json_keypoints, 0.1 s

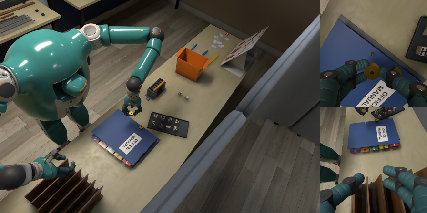R 399 -257 269, 0 68 -74, 100 -5 -4, 29, tips 0 -24 145, 12 23 146, -12 23 146. L 371 184 123, 0 0 -100, 82 57 0, 16, tips 0 17 145, 12 -16 146, -12 -17 147. Base. Camera 811 -409 1152, -26 56 -78, 80 58 15
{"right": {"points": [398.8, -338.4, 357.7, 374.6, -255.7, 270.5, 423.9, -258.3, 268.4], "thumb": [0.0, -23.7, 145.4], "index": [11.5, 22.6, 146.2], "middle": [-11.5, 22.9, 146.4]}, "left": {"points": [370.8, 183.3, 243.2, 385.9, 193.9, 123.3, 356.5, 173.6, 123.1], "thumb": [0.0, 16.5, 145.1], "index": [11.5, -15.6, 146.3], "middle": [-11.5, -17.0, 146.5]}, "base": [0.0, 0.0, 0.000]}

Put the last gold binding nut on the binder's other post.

{"right": {"points": [398.3, -338.1, 358.0, 374.3, -255.4, 270.8, 423.4, -258.0, 268.8], "thumb": [0.0, -23.6, 145.3], "index": [11.5, 22.7, 146.2], "middle": [-11.5, 23.1, 146.1]}, "left": {"points": [370.0, 183.0, 232.2, 379.4, 188.9, 112.2, 362.2, 177.0, 112.1], "thumb": [0.0, 5.8, 141.1], "index": [11.5, -8.4, 143.9], "middle": [-11.5, -8.7, 144.0]}, "base": [0.0, 0.1, 0.000]}
